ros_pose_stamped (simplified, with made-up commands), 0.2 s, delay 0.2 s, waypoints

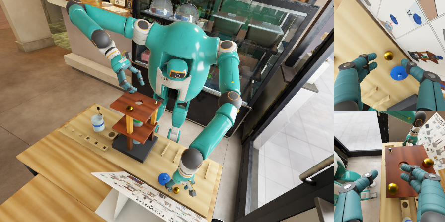R 374 -123 354, 15 75 -65, 98 -19 0, 50, tips 0 -34 145, 12 34 146, -12 33 146. L 616 176 63, 0 0 -100, 55 -84 0, 53, tips 0 35 145, 12 -35 147, -12 -35 147. Base. Camera 923 95 751, -74 -9 -67, -25 96 15
right_pose: {position: {x: 0.3744, y: -0.1228, z: 0.3540}, orientation: {x: -0.701, y: -0.576, z: -0.326, w: 0.267}}
right_gripper: {position: 0.0503}
right_thumb: {thumb_x: 0.0000, thumb_y: -0.0340, thumb_z: 0.1449}
right_index: {index_x: 0.0115, index_y: 0.0338, index_z: 0.1461}
right_middle: {middle_x: -0.0115, middle_y: 0.0331, middle_z: 0.1464}
left_pose: {position: {x: 0.6156, y: 0.1762, z: 0.0629}, orientation: {x: 0.958, y: 0.286, z: 0.002, w: 0.001}}
left_gripper: {position: 0.0530}
left_thumb: {thumb_x: 0.0000, thumb_y: 0.0351, thumb_z: 0.1452}
left_index: {index_x: 0.0115, index_y: -0.0354, index_z: 0.1470}
left_middle: {middle_x: -0.0115, middle_y: -0.0346, middle_z: 0.1467}
base: {forward: 0.0000, left: 0.0000, turn_left: 0.000}

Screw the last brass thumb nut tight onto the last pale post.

right_pose: {position: {x: 0.3740, y: -0.1233, z: 0.3551}, orientation: {x: -0.706, y: -0.571, z: -0.321, w: 0.269}}
right_gripper: {position: 0.0513}
right_thumb: {thumb_x: 0.0000, thumb_y: -0.0341, thumb_z: 0.1449}
right_index: {index_x: 0.0115, index_y: 0.0336, index_z: 0.1461}
right_middle: {middle_x: -0.0115, middle_y: 0.0332, middle_z: 0.1463}
left_pose: {position: {x: 0.6155, y: 0.1769, z: 0.0549}, orientation: {x: 0.956, y: 0.292, z: 0.002, w: 0.005}}
left_gripper: {position: 0.0437}
left_thumb: {thumb_x: 0.0000, thumb_y: 0.0301, thumb_z: 0.1462}
left_index: {index_x: 0.0115, index_y: -0.0294, index_z: 0.1470}
left_middle: {middle_x: -0.0115, middle_y: -0.0296, middle_z: 0.1467}
base: {forward: 0.0006, left: 0.0006, turn_left: 0.000}
